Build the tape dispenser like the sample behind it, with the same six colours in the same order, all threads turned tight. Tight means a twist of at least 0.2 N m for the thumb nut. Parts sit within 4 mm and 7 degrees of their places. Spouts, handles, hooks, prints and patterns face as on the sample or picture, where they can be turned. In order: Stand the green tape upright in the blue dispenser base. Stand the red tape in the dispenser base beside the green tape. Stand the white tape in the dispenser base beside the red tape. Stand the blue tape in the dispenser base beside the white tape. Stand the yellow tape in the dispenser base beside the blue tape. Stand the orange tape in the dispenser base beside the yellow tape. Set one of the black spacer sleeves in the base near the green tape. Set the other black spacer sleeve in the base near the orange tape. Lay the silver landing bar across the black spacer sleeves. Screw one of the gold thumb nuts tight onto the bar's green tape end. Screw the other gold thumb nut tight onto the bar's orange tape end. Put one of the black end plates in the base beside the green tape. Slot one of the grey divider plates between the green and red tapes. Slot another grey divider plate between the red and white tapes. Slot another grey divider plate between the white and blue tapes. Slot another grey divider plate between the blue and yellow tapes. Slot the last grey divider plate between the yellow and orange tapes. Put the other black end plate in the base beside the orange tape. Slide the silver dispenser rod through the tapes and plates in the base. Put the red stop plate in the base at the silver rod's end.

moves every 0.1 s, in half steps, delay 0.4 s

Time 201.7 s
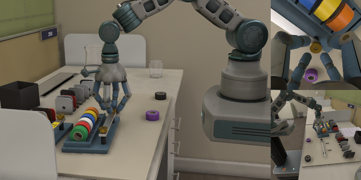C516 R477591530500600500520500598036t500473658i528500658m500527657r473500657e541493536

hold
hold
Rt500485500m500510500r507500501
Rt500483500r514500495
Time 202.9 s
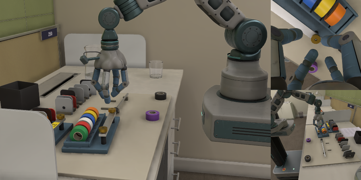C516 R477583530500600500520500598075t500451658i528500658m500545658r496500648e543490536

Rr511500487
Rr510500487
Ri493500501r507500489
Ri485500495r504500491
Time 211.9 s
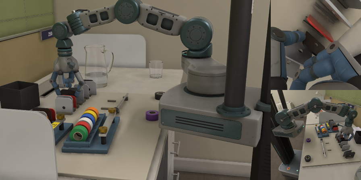C516 R425598590500600500405500531065t500459657i483500623m500543658r522500594e493514572

R529486398500492497500
R528496394499494498500
R528500394499494498500
R531500394500494500500
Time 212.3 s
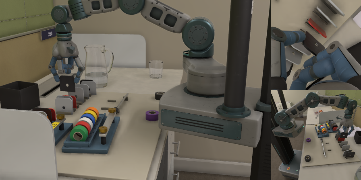C516 R427582583499600500404499529065t500459657i483500623m500543658r522500594e497505568

R529500392500492500500e525488452
R529500392499492498500
R531500394499492498500
R529500395499494498500
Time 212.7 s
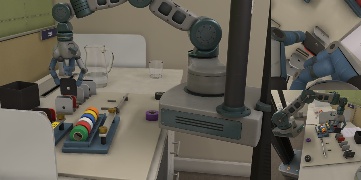C516 R433580561500600500403500525065t500459657i483500623m500543658r522500594e504499558

R528500394500494500500
R528498394500492500500
R531500394499492498500
R531500394497494500500e508502458
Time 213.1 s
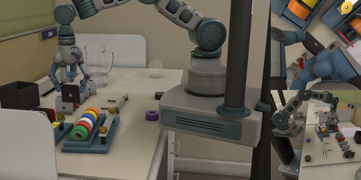C516 R440581538500600501402500520065t500459657i483500623m500543658r522500594e509496547

R529500395497494500500e505506458
R529498395500494500500e501498456
R525498403500494500500e493492459
R522500419500494500500
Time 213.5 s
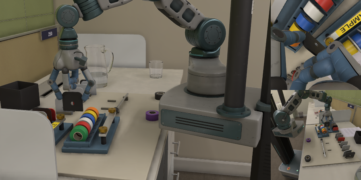C516 R446580515500600501401500515065t500459657i483500623m500543658r522500594e511494538

R516500444
R510500464499498498500
R503500485
hold
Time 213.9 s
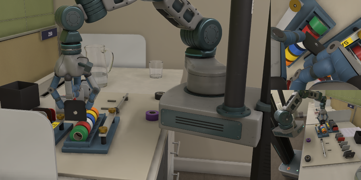C516 R452580493500600500401500510065t500459657i483500623m500543658r522500594e511493529

R501500502498500501500
hold
R500500500
hold
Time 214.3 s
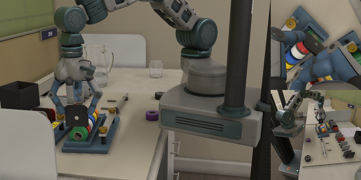C516 R454580484501600500400500508065t500459657i483500623m500543658r522500594e510494525

R499504498
R499510498501498502500
R498518501e495498497
R500526500e489496496
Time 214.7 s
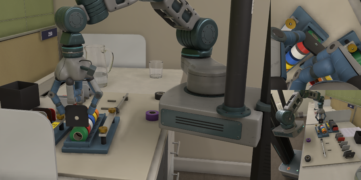C516 R454581485500600500400500508065t500459657i483500623m500543658r522500594e510494525

R500536500e488504494
R500540500e492516493
R501532502e498514497
R500518500
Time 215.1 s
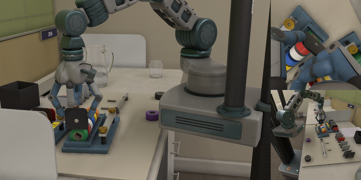C516 R454583484499600500400499508065t500459657i483500623m500543658r522500594e510494524

R500508500
R500502500
hold
hold
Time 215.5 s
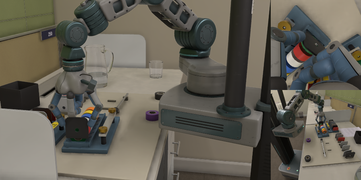C516 R454591484499600500400499508065t500459657i483500623m500543658r522500594e508496523

hold
R500500500
R500502500
R500504500500502500500
R500506500
R500508500
R501512502
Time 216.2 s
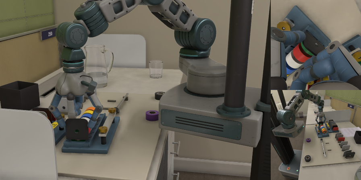C516 R454591484499600500400499508065t500459657i483500623m500543658r522500594e508496523

R501512502
R500512500
R500510500
R500508500
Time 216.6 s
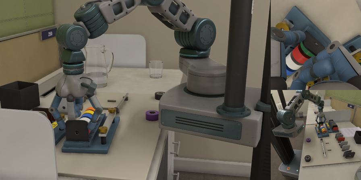C516 R454593484499600500400499508065t500459657i483500623m500543658r522500594e507497523

R500504500
hold
hold
R500500500t500492500m500507500
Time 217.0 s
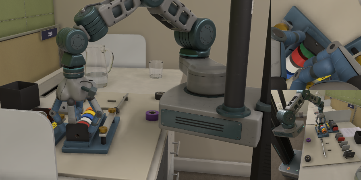C516 R454595485499600500400499508065t500459657i483500623m500543658r522500594e507498523

Rt500484500m500513500
Rt500479499m500513500
Rt500492500m500507500
Rt500504500m500499500
Rt500509501m500496500
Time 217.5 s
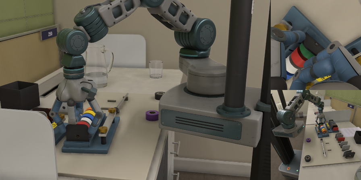C516 R454596484499600500400499508067t500457657i483500623m500543658r522500594e507498522

Rt500507500m500496500
Rt500504500m500497500
hold
hold
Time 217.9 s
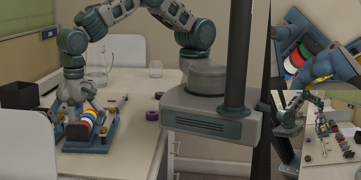C516 R454596484499600500400499508092t500443657i483500623m500554658r522500594e507498522

hold
hold
hold
R496466511
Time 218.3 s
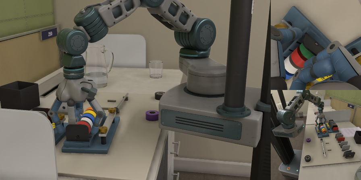C516 R454596484499600500400499508081t500450657i483500623m500550658r522500594e507498522

R491438527
R479450560500502500500
R470482588500504500500
R463498601
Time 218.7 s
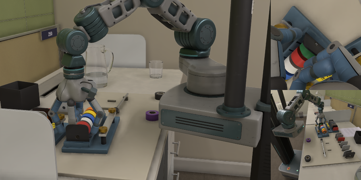C516 R454596484499600500400499508081t500450657i483500623m500550658r522500594e507498522

R464500603500504500500
R464500603e491510543
R464500603500504500500
R465500604500504500500
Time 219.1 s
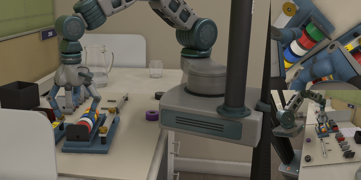C516 R450587496499600500400499510081t500450657i483500623m500550658r522500594e508493529

R464502603502504499500
R463502601502504499500
R463500601500504500500
R464498603500504500500
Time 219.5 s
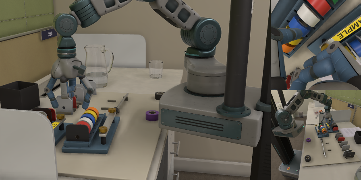C516 R443587518499600500401499512081t500450657i483500623m500550658r522500594e506494539

R466502601500504500500
R469510586501504502500e479528537
R475520571
R485518548
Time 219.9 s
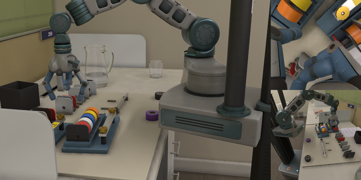C516 R435587539500600500401500515081t500450657i483500623m500550658r522500594e502496549

R488512527
R494504512
hold
R500500500
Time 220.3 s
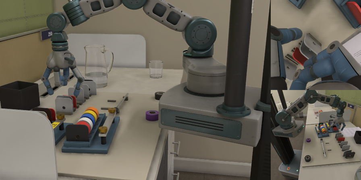C516 R428589558500600500402500517081t500450657i483500623m500550658r522500594e497502557

hold
hold
hold
R500520500500502500500
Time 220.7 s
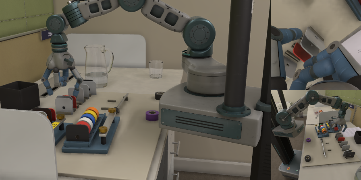C516 R427590562500600500402500517081t500450657i483500623m500550658r522500594e495503559

R502538499
R502542499
R500532500
R500520500
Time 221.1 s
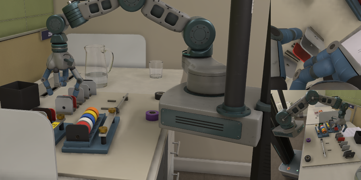C516 R427591562500600500402500517081t500450657i483500623m500550658r522500594e495503559

R500512500
hold
R500502500
hold
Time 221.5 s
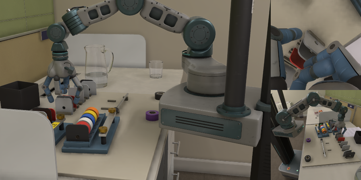C516 R427599562500600500402500518081t500450657i483500623m500550658r522500594e494506559

hold
Rt500509500m500491500
hold
hold
hold
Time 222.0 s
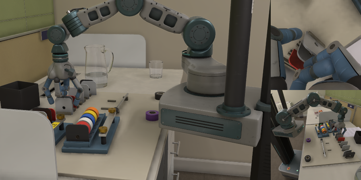C516 R427600562500600500402500518081t500450657i483500623m500550658r522500594e494507559

Rt500503500m500494499
Rt500505499m500491498
Rt500506499m500489497
Rt500507498m500488496
Rm500488496
Rt500508498m500487496
hold
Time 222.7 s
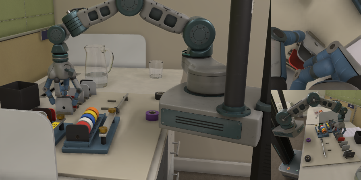C516 R427600562500600500402500518067t500458658i483500623m500543658r522500594e494507559

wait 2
R500474500
R500446497
R506420485e522468493
R514412469
